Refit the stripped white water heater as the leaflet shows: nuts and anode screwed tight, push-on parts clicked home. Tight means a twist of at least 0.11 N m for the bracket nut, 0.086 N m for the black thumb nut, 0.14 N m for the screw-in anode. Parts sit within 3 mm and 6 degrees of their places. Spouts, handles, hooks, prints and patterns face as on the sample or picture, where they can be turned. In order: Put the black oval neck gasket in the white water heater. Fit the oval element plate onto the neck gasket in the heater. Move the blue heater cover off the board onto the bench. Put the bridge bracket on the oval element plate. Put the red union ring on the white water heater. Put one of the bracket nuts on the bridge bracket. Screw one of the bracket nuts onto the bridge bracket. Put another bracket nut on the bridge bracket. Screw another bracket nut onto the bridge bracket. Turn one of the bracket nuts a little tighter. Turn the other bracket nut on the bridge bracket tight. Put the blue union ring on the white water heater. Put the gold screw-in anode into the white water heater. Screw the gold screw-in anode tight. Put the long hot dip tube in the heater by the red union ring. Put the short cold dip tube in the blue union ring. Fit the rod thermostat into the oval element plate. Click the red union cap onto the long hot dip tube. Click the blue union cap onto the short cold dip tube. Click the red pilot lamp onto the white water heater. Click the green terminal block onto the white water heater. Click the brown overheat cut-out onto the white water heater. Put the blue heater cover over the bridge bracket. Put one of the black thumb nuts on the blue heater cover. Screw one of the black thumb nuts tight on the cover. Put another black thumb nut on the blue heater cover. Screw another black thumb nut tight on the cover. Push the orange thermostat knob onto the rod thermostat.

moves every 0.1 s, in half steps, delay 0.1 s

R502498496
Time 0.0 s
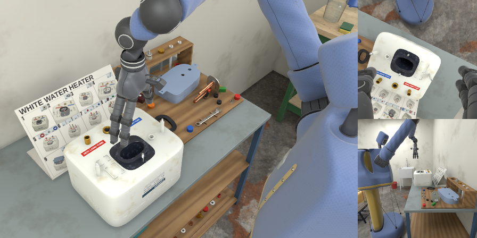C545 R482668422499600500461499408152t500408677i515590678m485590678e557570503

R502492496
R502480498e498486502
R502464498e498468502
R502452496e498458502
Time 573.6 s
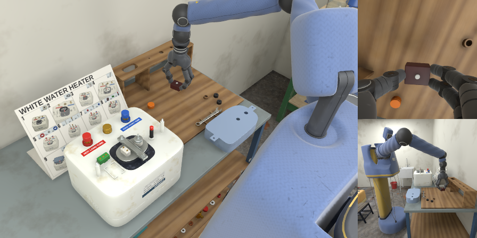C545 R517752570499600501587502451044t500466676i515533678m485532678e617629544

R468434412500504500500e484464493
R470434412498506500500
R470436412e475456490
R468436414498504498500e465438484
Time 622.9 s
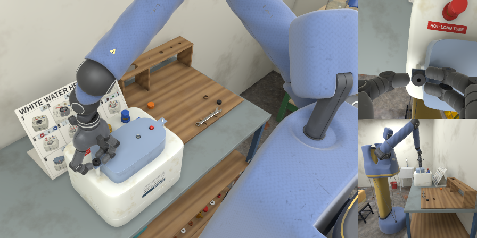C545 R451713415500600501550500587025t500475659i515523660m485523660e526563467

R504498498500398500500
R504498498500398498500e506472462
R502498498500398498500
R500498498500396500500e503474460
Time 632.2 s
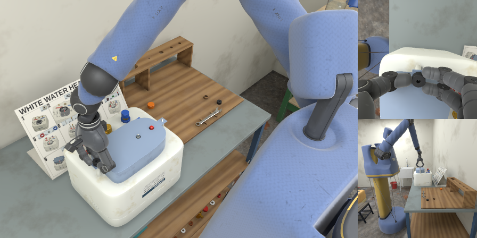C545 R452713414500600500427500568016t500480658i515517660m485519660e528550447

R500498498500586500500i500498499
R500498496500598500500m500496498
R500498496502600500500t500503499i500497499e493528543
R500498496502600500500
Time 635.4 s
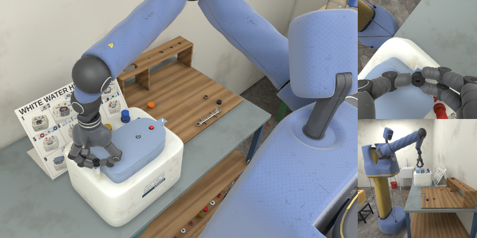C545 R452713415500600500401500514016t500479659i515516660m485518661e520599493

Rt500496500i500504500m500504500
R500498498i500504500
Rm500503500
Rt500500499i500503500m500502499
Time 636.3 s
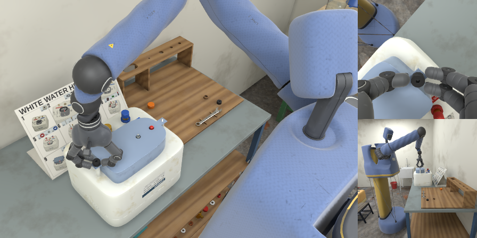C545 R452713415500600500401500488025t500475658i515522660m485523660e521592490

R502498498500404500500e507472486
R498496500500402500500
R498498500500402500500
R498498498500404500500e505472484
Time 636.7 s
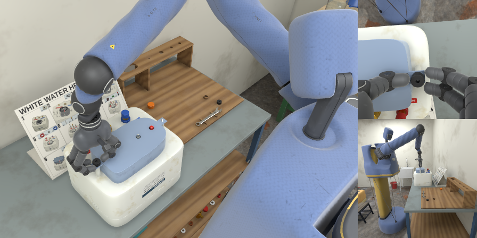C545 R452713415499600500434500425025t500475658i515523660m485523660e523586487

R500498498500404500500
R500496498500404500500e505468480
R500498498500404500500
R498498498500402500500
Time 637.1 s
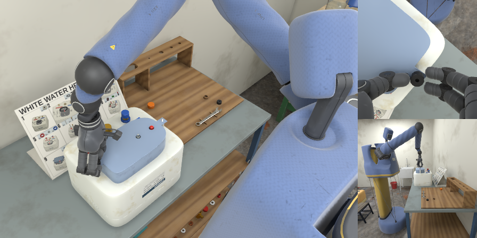C545 R452713415500600500491500400025t500475658i515523660m485523660e524581483

R500500498500402500500e502472474
R500498496500402500500
R500498496500402500500
R498498496500400500500e504470468
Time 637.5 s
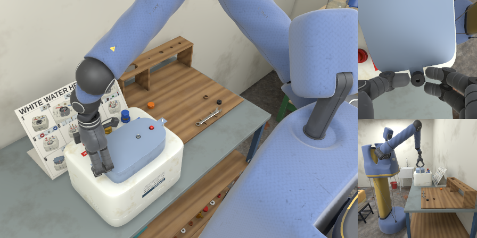C545 R452713415500600500560500420025t500475658i515523660m485523660e525574478

R498498498500400500500
R500498496500398500500
R502498496500398500500e502470466
R500498496500398500500
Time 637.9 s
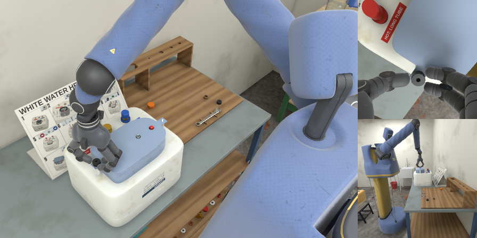C545 R451713415500600500599500483025t500475658i515523660m485523660e526567471

R502498496500398500500e504470464
R502498496500400500500
R502496496500400500500e504472462
R502498498500398500500
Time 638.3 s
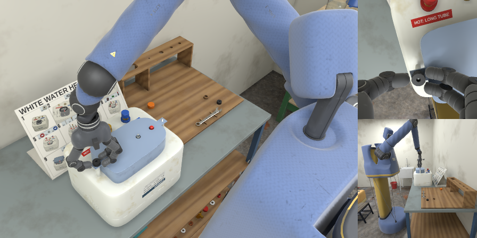C545 R451713414500600500577500564025t500475658i515523660m485523660e527558460

R500498498500398500500e503474458
R500500498500400500500
R502498496500400498500
R502498496498398498500e503478456
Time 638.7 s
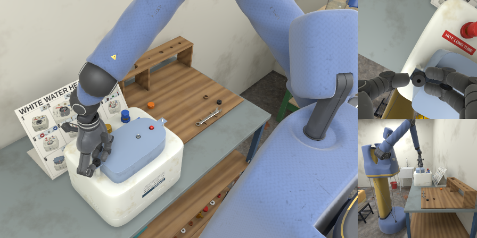C545 R451713415499600501521499598025t500475658i515523660m485523660e527554453

R502498498498398500500
R502496498500412500500t500505500i500495500m500495500
R502498498500442500500e498502506
R502498500500470500500i500495500m500495500e496514532
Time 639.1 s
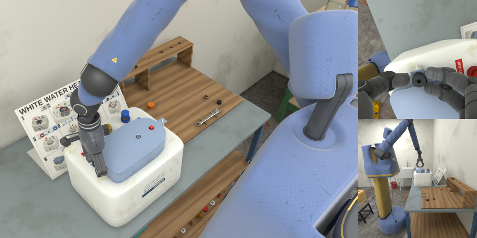C545 R452713414500600500451499587023t500476658i515522660m485522660e528549443

Rt500503500i500495500m500500499
Rt500498500i500495500m500501500
Rt500499500i500500499m500499500
Rt500501499i500499499m500497500
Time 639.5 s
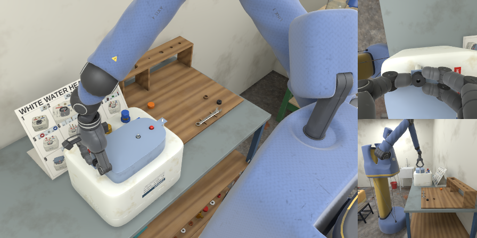C545 R452713415500600500440499580017t500479659i515516661m485520660e528550446

R500500498500520500500m500497499
R500498498500558500500
R500498496500588500500t500502499i500497499m500497499
R500498496500600502500t500503499e495528546
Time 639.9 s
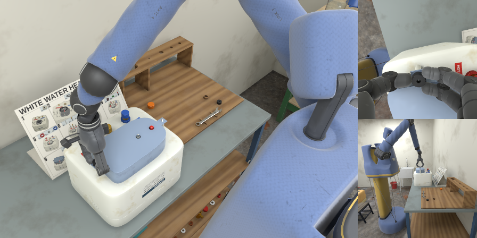C545 R452713414500600500456500590016t500479658i515517660m485518660e528552450

R500498498500602502500m500496499
R500498496502602500500t500504499i500497499
R500498496500602500500t500504498i500496498m500496498e491532541
R500498496500602500500
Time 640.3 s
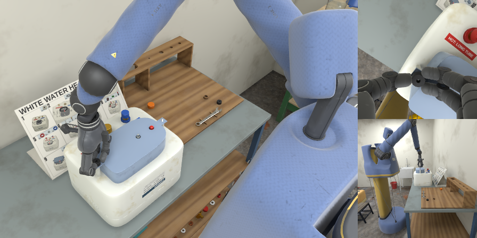C545 R451713415500600500530500595015t500480658i515516660m485518660e527558460

R502498496500600500500
R502498496502600500500e494534538
R502498496502602500500
R502498496500602500500e494534534
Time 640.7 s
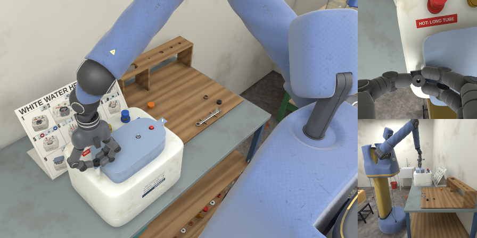C545 R451713415500600500592500540014t500480658i515516660m485518660e526566470

R502498496500600502500
R502498496502600502500
R502498496502602500500e492536531
R502498494500602500500
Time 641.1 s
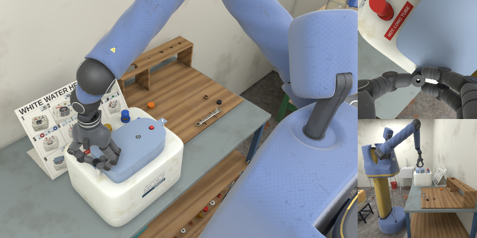C545 R451713415499600500594501466014t500480658i515516660m485517660e525573477

R500498494500600500500e492536529
R500496496500600500500
R500496494502600500500e491534523
R500498494502598500500
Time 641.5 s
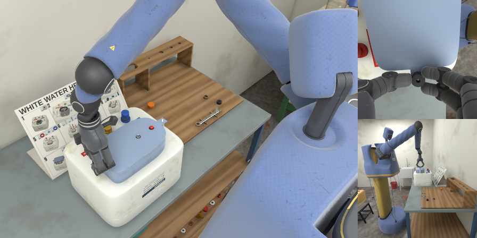C545 R452713416500600500545500411015t500480658i515516660m485517660e523581483

R500496494500596500500e495532520
R500496494500596502500
R500496496502596500500
R500496494502598500500e493530516
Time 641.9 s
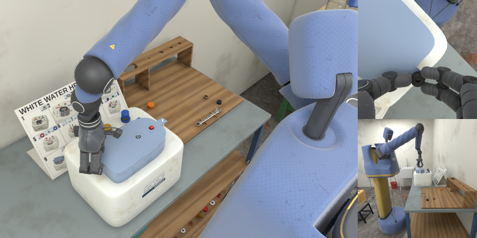C545 R452713415499600500483500401014t500479658i515515660m485517660e523586487

R500498494500598500500
R500498494500596500500e495530516
R500498494500596500500
R500498494502596500500
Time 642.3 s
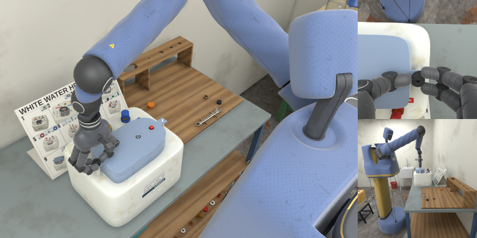C545 R452713415500600500421499438014t500479658i515515660m485517660e522593491

R500498494502598500500e493528510
R500498494500588500500t500503498i500499499m500498499e496514504
R502498494500562500500t500501500i500499500m500499500e502490496
R502498496500536500500t500499500i500501500m500501500e503476490
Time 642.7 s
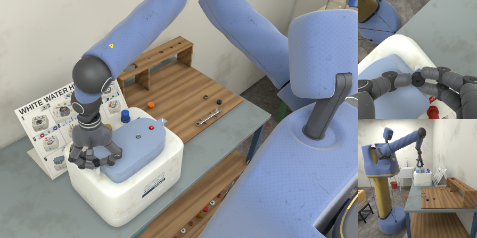C545 R452714415499600500400499504015t500479658i515515660m485517660e521597493

R500498496500516500500t500497500i500502500m500502500
R500498496t500496500i500504500m500504500
Rt500496500i500504500
Rt500498500
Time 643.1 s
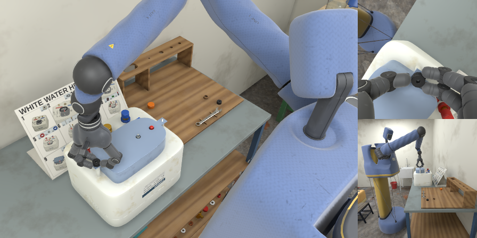C545 R452713415499600500402499520020t500477659i515517660m485520660e521594491

Ri500504500
R500498498502482500500t500501500
R500498498502444500500e503482490
R500498498500414500500
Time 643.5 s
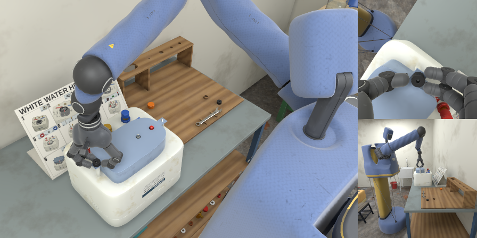C545 R452713415499600500400499510025t500475659i515522660m485522660e521592490

R502498498500402498500e507472488
R500496498500400500500
R500498498500402500500e505470486
R500498500500402500500
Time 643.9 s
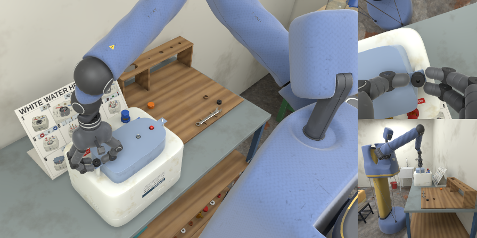C545 R452713415499600500414500449024t500476659i515523660m485522660e522587487

R500498500500402500500e505472482
R498498498500402500500
R498498498500402498500e504470476
R498498498500400498500
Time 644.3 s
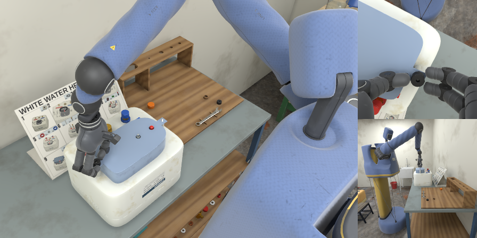C545 R452713415499600500471500404024t500476659i515523660m485522660e524581483

R500498496500402500500e504470476
R500498496500402500500
R500498498500402500500e504470474
R498498498500402500500
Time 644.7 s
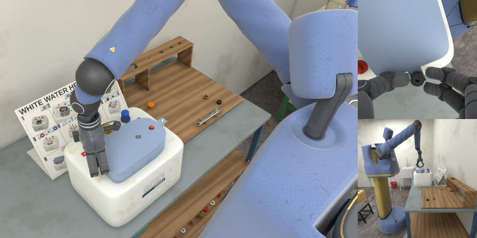C545 R452713415500600500543500410024t500476659i515523660m485522660e524574477

R500498496500402500500e504472472
R500498496500402500500
R500498496500402500500e504470468
R500498496500400500500
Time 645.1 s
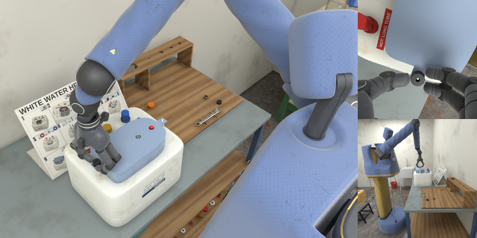C545 R451713415500600501593500462024t500476659i515523660m485522660e525567471

R502498496500400500500e504472466
R502500496500398500500
R500498496500398500500e504472462
R500498498500398498500
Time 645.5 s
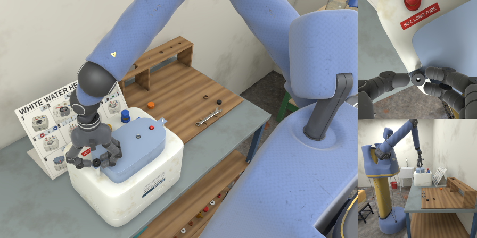C545 R451713415499600501593500536024t500476659i515523660m485522660e526560462

R500498496500396498500e501474458
R502498496498396500500
R502498498498398500500e505474458
R502498498500398500500
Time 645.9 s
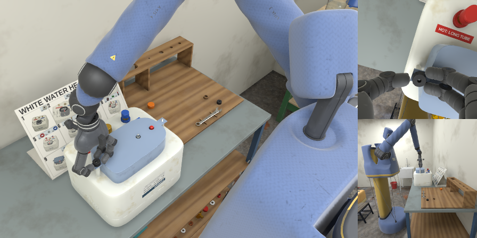C545 R451714414500600500541500591024t500476659i515523660m485522660e527554453

R502498498500406500500t500506500i500495500m500495500
R502498498500436500500e500500500
R502498500500464500500i500495500m500495500e498514526
Rt500503500i500498500m500500499
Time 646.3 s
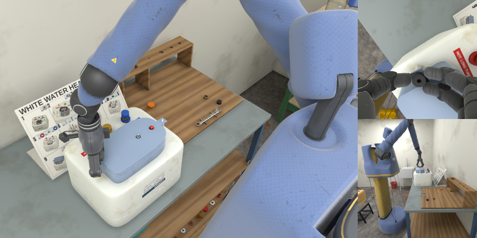C545 R452713414500600501478499597017t500480659i515520660m485520660e528550446

R500498498t500500499i500498499m500498499
Rt500504497i500497498m500496498
R500498498500500500500t500506495i500495497m500494497
Rt500504497i500496498m500495498
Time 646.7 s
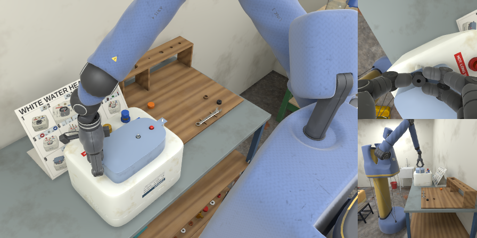C545 R452713414499600500472500596016t500480658i515518660m485519660e528551448

Rt500505498m500494498
R500498496500514500500
R500498496500550500500
R500498496500584500500i500496499
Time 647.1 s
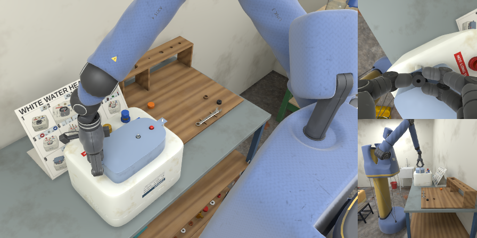C545 R452713414500600500475500597015t500481658i515517660m485518660e528551449

R500498498500598500500t500506497i500495498m500493497e495528546
R500498498500600500500t500507496i500494497
R500498498500600500500m500492497
R500498498500600500500t500508496i500493497e493532545
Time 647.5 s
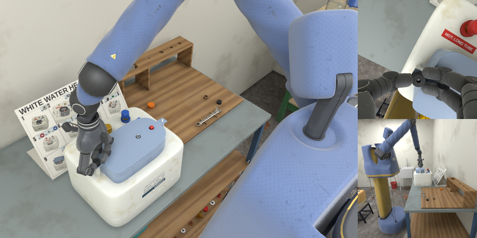C545 R451713415500600500550500587014t500481658i515517660m485518660e527559461

R502498498500600502500
R502498496502600502500
R502498496500600500500e494534536
R502498496500600500500
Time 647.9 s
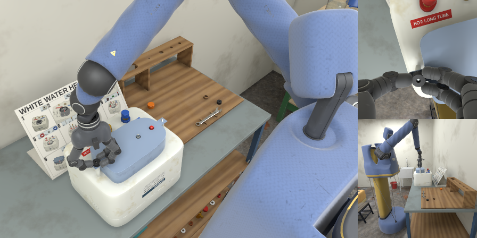C545 R451714415499600500592500538014t500481658i515517660m485518660e526563467

R502498496500600500500
R502498496500598502500e494534534
R502498496502598502500
R502498496502600500500
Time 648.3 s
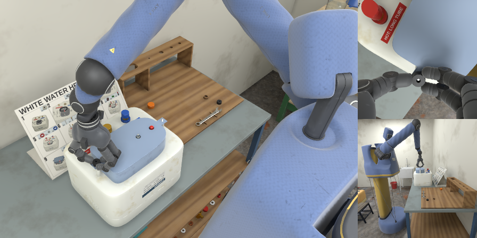C545 R451714415500600500594500465014t500481658i515517660m485518661e525570475

R502498496500600500500e494536530
R502498496500600502500
R502498494502600502500
R502496494502600500500e491534521
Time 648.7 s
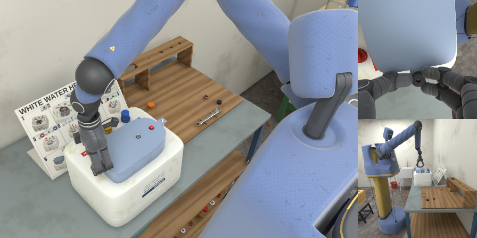C545 R452714416499600500537500407014t500480659i515516660m485518661e524580483

R502498494500600500500
R502498494500600500500e493532520
R502496494502600500500
R502496494502600500500
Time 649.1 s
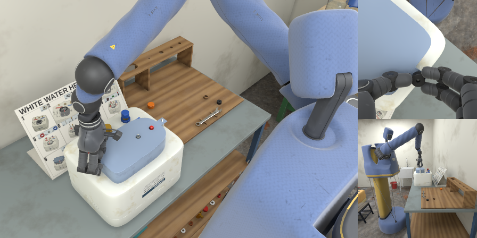C545 R452714415499600500463499407014t500480659i515516660m485517661e523586487

R500498494500600500500e493534516
R500498494500598500500
R500496494502596500500
R500496494502596500500e491530511
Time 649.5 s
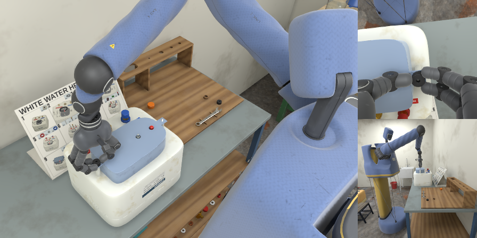C545 R452714415499600500410499456014t500480659i515516660m485518661e521593491

R500498494500596500500t500508496i500496498
R498496496500578500500t500509495m500491495e495522508
R498496498500542498500m500490495
hold
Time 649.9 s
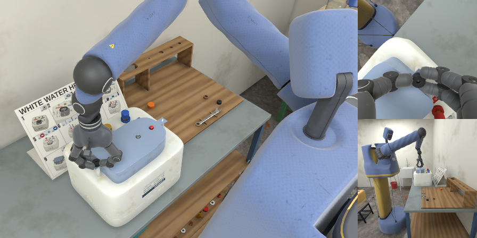C545 R452714414499600500401499512013t500481658i515513659m485519661e521597493

Ri500500499
hold
R500498498
hold
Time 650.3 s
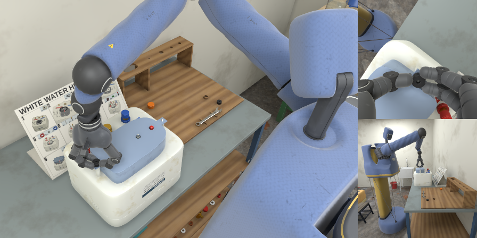C545 R452714414499600500402499517013t500481658i515513659m485519661e520598493

hold
R500498498
Rt500505497m500493496
Rt500501499i500500499m500498499
Rt500499500i500501500m500501500
Rt500498500i500503500m500502500
Rt500497500i500504500m500504500
Rt500495500i500508500m500505500
Rt500495500i500509501m500503500
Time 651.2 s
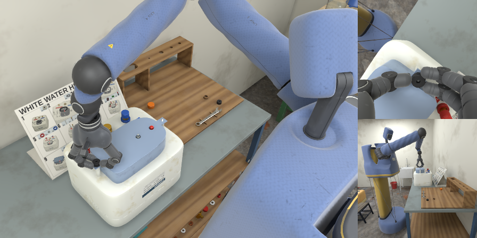C545 R452714415500600500402500518018t500478659i515515659m485521661e520598493

Rt500498500i500506501m500501499
hold
hold
R500494498
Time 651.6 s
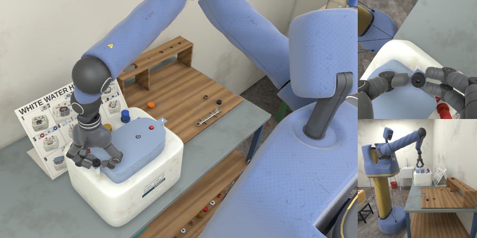C545 R452714415500600500402500518026t500475659i515523660m485524660e520598493

R502478500e511464489
R506466506502492500500t500498500i500502500m500502500e525438486
R517468517500474502500e536448502
R528478530500456500500i500502500
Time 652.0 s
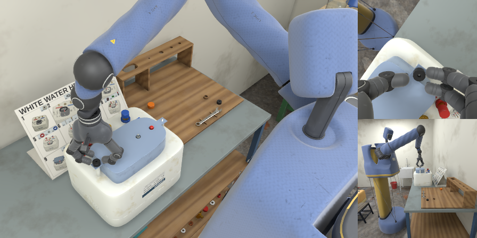C545 R453709416500600501401500513028t500474658i515524660m485525660e523590490

R535484544500446500500
R537486546500442500500
R539484546500442500500e552476531
R539484544500442498500e554474527
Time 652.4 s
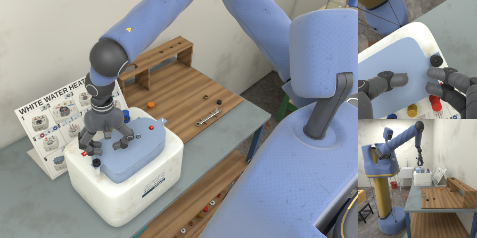C545 R461706425499600500404499472030t500473658i515525660m485526660e533584496

R537486542500442498500e552478525
R535490542500442500500e550482525
R537490546502442500500
R539490546502442500500
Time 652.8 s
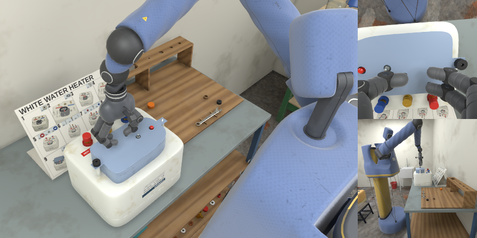C545 R470703437499600500428499430030t500473658i515525660m485526660e547577503

R541494545500442498500
R539494548500442498500e556488524
R539496546500442500500e555486520
R541498545502442500500e555490520
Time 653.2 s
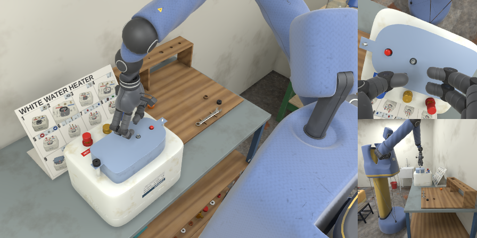C545 R477703446499600500460499408030t500473658i515525660m485526660e557575507

R541498547502444500500e556494522
R546498553500448498500e562496526
R554496565500456498500e576498531
R563502574502464500500e586504535
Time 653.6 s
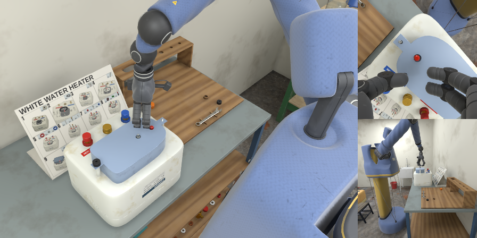C545 R489703460499600499503499400030t500473658i515525660m485526660e574573514

R565510578502472500500e589512536
R565518576502474500500e582518535
R561528574502470498500e576524535
R552530563502470498500e562522528
